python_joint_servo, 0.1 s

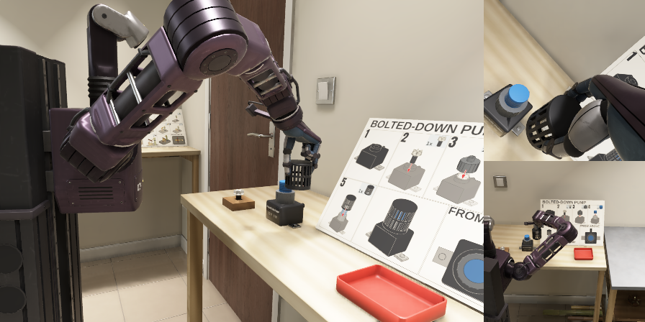R joints 137 41 -125 116 93 -48 50, 481 -83 997, 0 1 -100, 91 42 0, 51, tips 13 8 105, 20 71 106, 5 72 105, -8 35 48, -18 34 44. Torso joints 541. Base. Camera 223 -784 1128, 17 97 -16, 98 -17 3
arm.servo_j([2.395, 0.715, -2.179, 2.031, 1.622, -0.837, 0.867])
arm.gripper.move(0.051)
arm.move_thumb(0.013, 0.008, 0.105)
arm.move_index(0.020, 0.071, 0.106)
arm.move_middle(0.005, 0.072, 0.105)
arm.move_ring(-0.008, 0.035, 0.048)
arm.move_little(-0.018, 0.034, 0.044)
torso.move(0.541)
base.move(0.000, 0.000, 0.000)

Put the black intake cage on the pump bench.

arm.servo_j([2.313, 0.874, -2.173, 2.062, 1.535, -0.859, 0.777])
arm.gripper.move(0.036)
arm.move_thumb(0.014, 0.035, 0.100)
arm.move_index(0.019, 0.060, 0.105)
arm.move_middle(0.005, 0.058, 0.103)
arm.move_little(-0.018, 0.035, 0.043)
